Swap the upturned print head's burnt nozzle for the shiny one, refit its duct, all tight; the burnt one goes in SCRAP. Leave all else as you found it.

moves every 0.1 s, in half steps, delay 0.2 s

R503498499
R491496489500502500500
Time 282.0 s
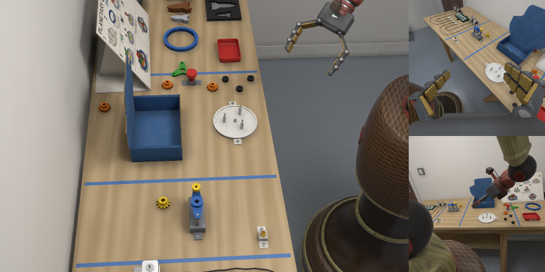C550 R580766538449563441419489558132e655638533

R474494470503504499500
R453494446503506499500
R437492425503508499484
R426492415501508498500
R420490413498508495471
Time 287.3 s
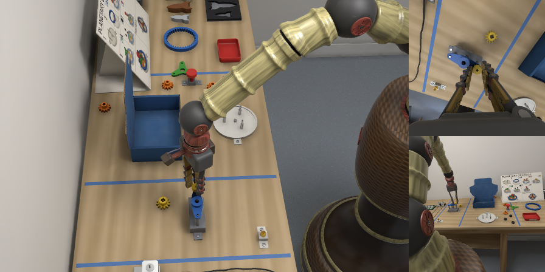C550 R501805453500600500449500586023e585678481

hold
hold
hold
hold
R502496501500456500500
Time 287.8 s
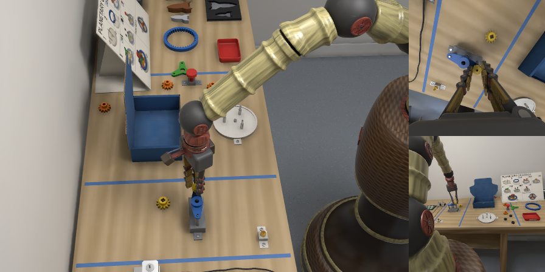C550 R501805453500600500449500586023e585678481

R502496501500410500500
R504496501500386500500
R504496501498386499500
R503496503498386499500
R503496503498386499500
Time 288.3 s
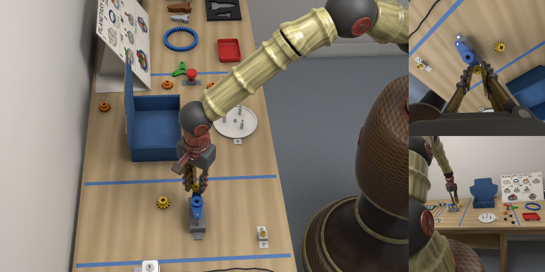C550 R501805453500600500405500532023e585678481

R501496503498386499500
R501496503498386499500
R501496503498384499500
R501496503500384500500
R501496503500386500500
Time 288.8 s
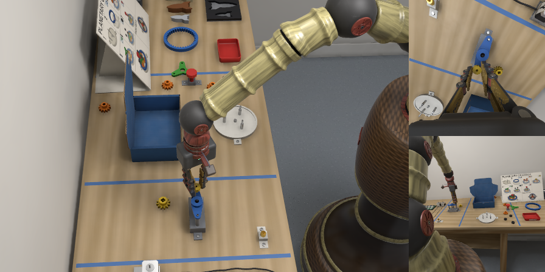C550 R501805453500600500423500436023e585678482

R501496503500386500500
R501496503500386500500
R501496503500384500500
R499496502500384500500
R499496502498386499500
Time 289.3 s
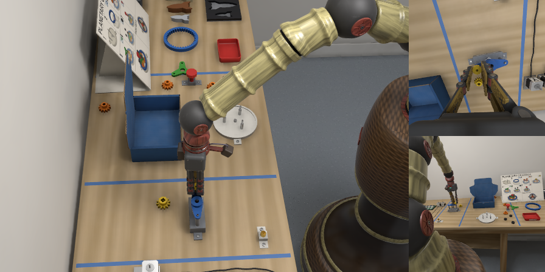C550 R500805453500600500515500401023e585678482

R500496500498386499500
R500496500500386500500
R500496500500384500500
R500496500498384499500
R500496500498386499500
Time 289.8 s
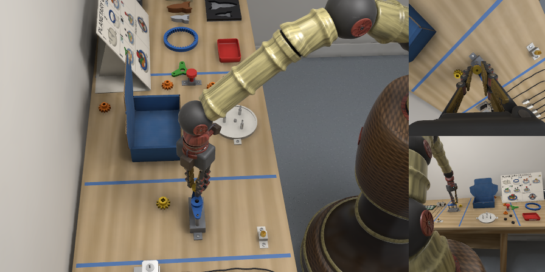C550 R500805453500600501592500461023e585679481

R500496500498386499500
R502496501497386501500
R502496501497384501500
R502496501500384500500
R502496501499386502500
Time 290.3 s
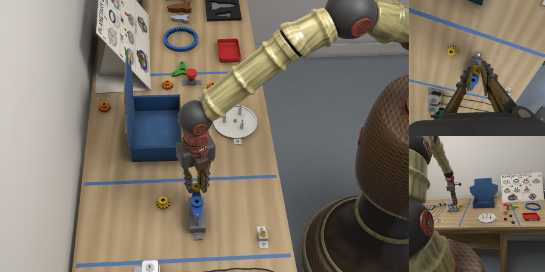C550 R500805453501600500581500558023e585679482

R502496501499386502500
R502496501499390502510
R502496501499416502500
R502496501499448502500
R502496501497476501500
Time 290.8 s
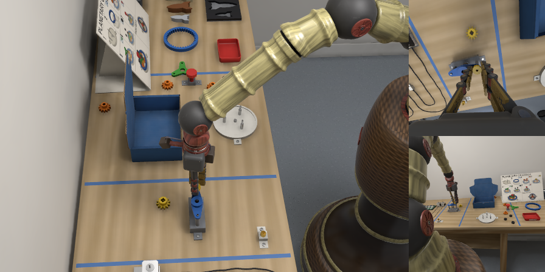C550 R501805453500600501501499600022e585679481

hold
R504496501500500500500
hold
hold
hold
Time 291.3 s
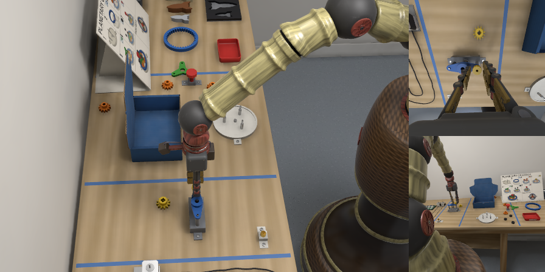C550 R500805453500600500490500600033e585679481

hold
hold
hold
R504494501
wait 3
R501498503500544500500
R501498504500590500500
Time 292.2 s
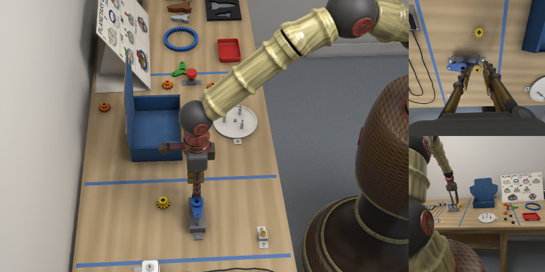C550 R501805453500600500491500600033e585678481

R501498503500614500500
R501496503500614500500
R504496501502614501500
R503496503502614501500
R502496501502616501500
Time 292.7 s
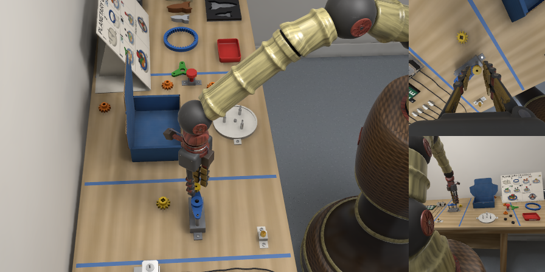C550 R500805453501600500566500575033e585679482

R502496501500616500500
R504496501500614500500
R503496503499614502500
R503494503501614503500
R503494503500614500500
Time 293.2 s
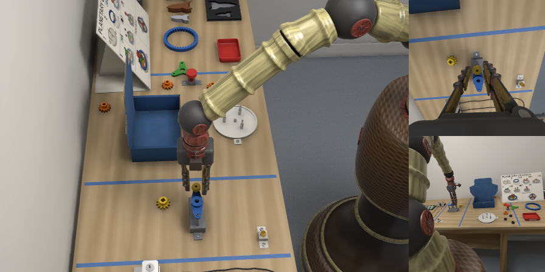C550 R500805453500600500599500483033e585679482

R502494501500614500500
R502496501500614500500
R504496501500614500500
R504496501500616500500
R504496501500616500500
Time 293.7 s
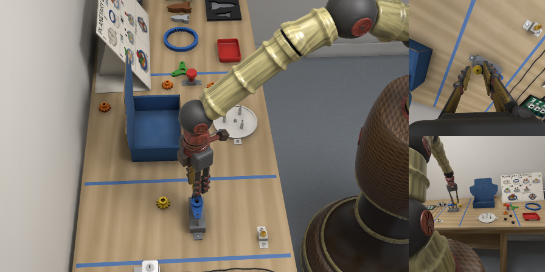C550 R500805453500600500537500407033e585679482

R504496501500614500500
R504496501500614500500
R504496501500614500500
R504496501500614500500
R504496501500614500500
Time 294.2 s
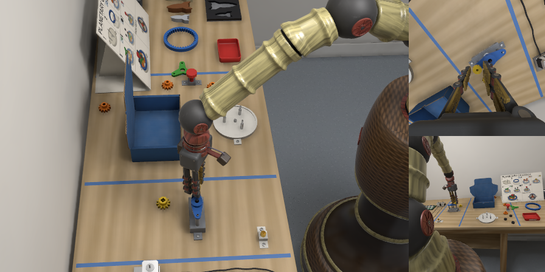C550 R500805453500600500440500420033e585679482

R502496501502614501500
R502496501502614501500
R503496499500616500500
R504496501500616500500
R504496501500614500500
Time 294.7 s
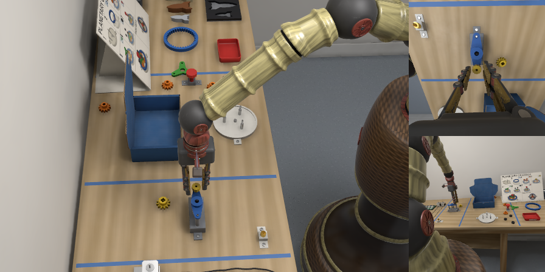C550 R500805453500600500400500509033e585679482

R504496501500608500481
R502496501499582502500
R502496501501552503500
R502496501502524501500
R504496501500508500500
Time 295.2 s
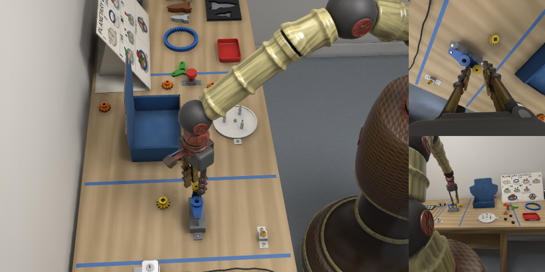C550 R500805453500600500440500580033e585679482

hold
Re483504494
hold
hold
R503496503500454500500
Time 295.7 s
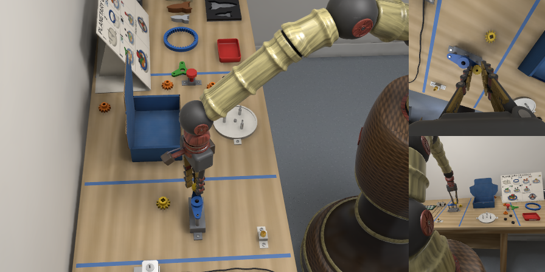C550 R501805453500600500449500586023e586679482

R503496503500408500500
R503496503500386500500
R503496503500386500500
R502496505500384500500
R502496505500384500500
